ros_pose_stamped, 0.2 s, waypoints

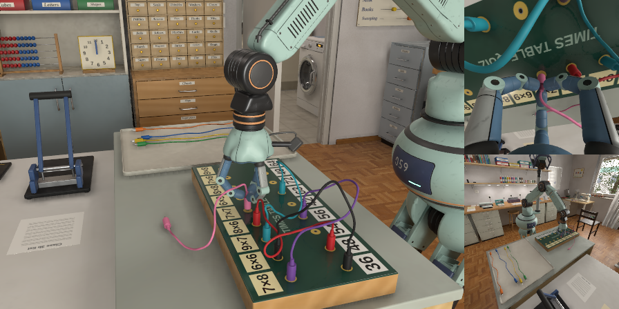R 557 115 68, 1 0 -100, 71 70 0, 8, tips 0 -12 132, 10 6 133, -11 6 133. Base. Camera 768 777 436, -24 -90 -37, -96 26 0
pose: {position: {x: 0.5567, y: 0.1146, z: 0.0684}, orientation: {x: 0.384, y: 0.923, z: 0.000, w: 0.003}}
gripper: {position: 0.0081}
thumb: {thumb_x: 0.0000, thumb_y: -0.0120, thumb_z: 0.1323}
index: {index_x: 0.0103, index_y: 0.0060, index_z: 0.1326}
middle: {middle_x: -0.0106, middle_y: 0.0059, middle_z: 0.1325}
base: {forward: 0.0000, left: 0.0000, turn_left: 0.000}

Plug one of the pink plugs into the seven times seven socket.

pose: {position: {x: 0.5567, y: 0.1146, z: 0.0584}, orientation: {x: 0.384, y: 0.923, z: 0.000, w: 0.003}}
gripper: {position: 0.0000}
thumb: {thumb_x: 0.0000, thumb_y: -0.0041, thumb_z: 0.1274}
index: {index_x: -0.0007, index_y: -0.0010, index_z: 0.1247}
middle: {middle_x: 0.0004, middle_y: -0.0001, middle_z: 0.1235}
